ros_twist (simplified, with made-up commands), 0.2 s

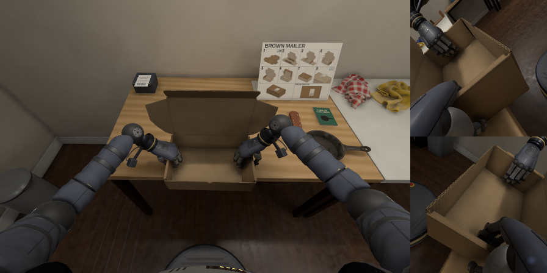R 480 -182 817, -14 -16 -98, 1 99 -17, 33, tips 15 29 123, 21 77 126, 4 78 125, -13 78 122, -28 72 110. L 491 144 797, 1 -2 -100, 7 100 -2, 3, tips 15 -39 123, 19 -58 125, 4 -58 124, -12 -57 121, -28 -57 109. Base. Head 0 52. Camera 125 0 1465, 62 0 -79, 0 -100 0

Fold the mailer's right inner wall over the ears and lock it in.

right_twist: {linear: {x: -0.005, y: 0.012, z: 0.000}, angular: {x: 0.05, y: -0.14, z: 0.03}}
right_gripper: {position: 0.018}
right_thumb: {thumb_x: 0.000, thumb_y: 0.000, thumb_z: 0.000}
right_index: {index_x: 0.000, index_y: 0.000, index_z: 0.000}
right_middle: {middle_x: 0.000, middle_y: 0.000, middle_z: 0.000}
right_ring: {ring_x: 0.000, ring_y: 0.000, ring_z: 0.000}
right_little: {little_x: 0.000, little_y: 0.000, little_z: 0.000}
left_twist: {linear: {x: 0.000, y: 0.000, z: 0.000}, angular: {x: 0.00, y: 0.00, z: 0.00}}
left_gripper: {position: 0.000}
left_thumb: {thumb_x: 0.000, thumb_y: 0.000, thumb_z: 0.000}
left_index: {index_x: 0.000, index_y: 0.000, index_z: 0.000}
left_middle: {middle_x: 0.000, middle_y: 0.000, middle_z: 0.000}
left_ring: {ring_x: 0.000, ring_y: 0.000, ring_z: 0.000}
left_little: {little_x: 0.000, little_y: 0.000, little_z: 0.000}
cmd_vel: {linear: {x: 0.000, y: 0.000}, angular: {z: 0.00}}
head: {pan: 0.00, tilt: 0.00}
